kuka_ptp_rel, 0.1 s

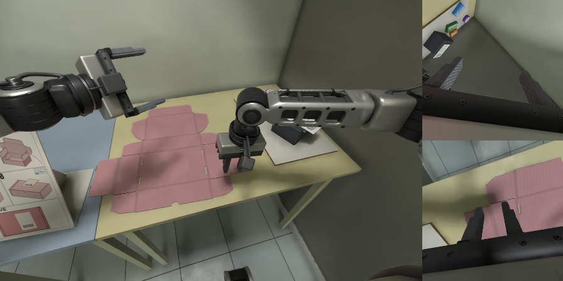R joints 75 43 -90 113 78 -80 70, 385 -125 88, 0 9 -100, -1 100 9, 32. L joints 93 57 -101 119 5 -13 25, 510 59 312, 64 -75 -17, 49 22 85, 100. Torso joints 371. Base. Head -10 47. Camera 118 -14 503, 67 -12 -73, -18 -98 0

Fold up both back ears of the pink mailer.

R: PTP_REL {A1 -1.08, A2 -0.31, A3 -0.73, A4 -0.62, A5 -1.29, A6 1.10, A7 -0.03}
L: PTP_REL {A1 1.52, A2 -0.33, A3 -2.09, A4 -0.07, A5 9.24, A6 -4.37, A7 2.27}
SET_torso({t1 2.4})
